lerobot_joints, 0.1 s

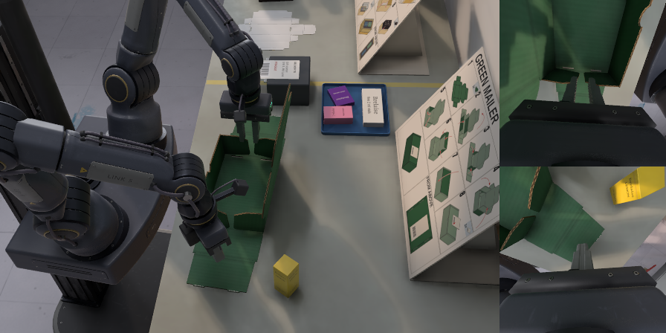R joints -17 7 -9 117 -27 53 -21, 392 -221 72, 16 -3 -99, 67 -73 13, 0. L joints -14 19 13 109 -25 64 -48, 382 107 76, 0 0 -100, -100 -3 0, 22. Torso joints 395. Base. Camera 656 -811 1039, -19 64 -74, 97 22 -6
{"right_j1.pos": -16.6, "right_j2.pos": 7.0, "right_j3.pos": -8.7, "right_j4.pos": 117.0, "right_j5.pos": -27.2, "right_j6.pos": 52.8, "right_j7.pos": -20.5, "right_grip.pos": 0, "left_j1.pos": -13.6, "left_j2.pos": 18.6, "left_j3.pos": 13.3, "left_j4.pos": 109.4, "left_j5.pos": -24.8, "left_j6.pos": 63.9, "left_j7.pos": -48.5, "left_grip.pos": 20, "t1.pos": 395.1, "forward.pos": 0.0, "left.pos": 0.0, "turn_left.pos": 0.0}

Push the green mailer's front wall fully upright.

{"right_j1.pos": -12.0, "right_j2.pos": 10.4, "right_j3.pos": -13.4, "right_j4.pos": 113.8, "right_j5.pos": -22.5, "right_j6.pos": 54.1, "right_j7.pos": -9.7, "right_grip.pos": 0, "left_j1.pos": -13.5, "left_j2.pos": 19.0, "left_j3.pos": 13.2, "left_j4.pos": 110.1, "left_j5.pos": -24.9, "left_j6.pos": 62.9, "left_j7.pos": -48.1, "left_grip.pos": 21, "t1.pos": 394.5, "forward.pos": 0.0, "left.pos": 0.0, "turn_left.pos": 0.0}
